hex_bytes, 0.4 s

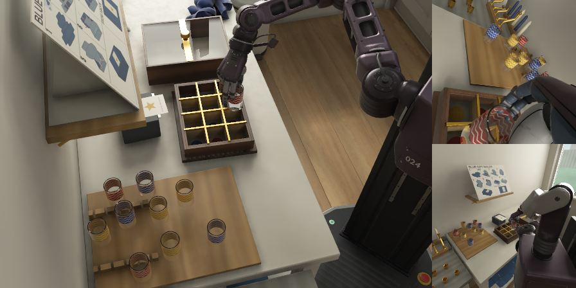R 53 948 922, 0 100 0, -47 0 -88, 38, tips 13 12 104, 20 63 105, 5 62 105, -8 36 47, -18 35 42. Base. Camera 1102, 0 79 61, 100 0 0

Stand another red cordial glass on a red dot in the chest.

7F1801A988077DC800B907F47E48018008117F680C8047F8800800800800800800800800800
